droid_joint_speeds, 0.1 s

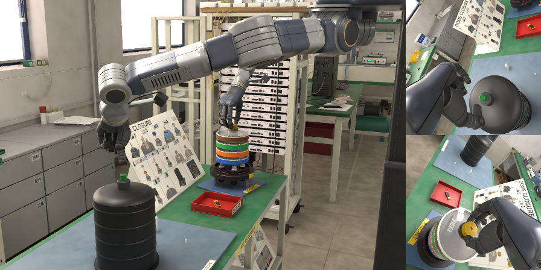R joints 49 82 -110 85 115 -44 -56, 481 -142 245, -1 -1 -100, 23 97 -1, 22, tips 14 28 124, 24 66 125, 6 65 124, -10 41 57, -21 40 52. L joints 67 86 -110 41 -39 69 90, 509 508 279, 0 0 -100, -64 77 0, 30, tips 16 -16 107, 16 -78 107, 7 -44 74, -10 -40 66, -21 -39 59. Torso joints 770. Base. Camera -111 1341 611, 42 -87 -25, -90 -44 0

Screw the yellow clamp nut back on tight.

[-0.16, 0.57, -0.65, 0.40, -0.34, 1.05, 1.48, 0.92, 0.000, 0.000, 0.000, 0.000, 0.000, 0.000, 0.000, 0.000, 0.000, 0.000, 0.000, 0.000, 0.000, 0.000, 0.000, -0.01, -0.01, 0.00, 0.00, -0.01, -0.01, 0.00, 0.69, 0.000, 0.000, 0.000, 0.000, 0.000, 0.000, 0.000, 0.000, 0.000, 0.000, 0.000, 0.000, 0.000, 0.000, 0.000, 0.004, 0.000, 0.000, 0.00]
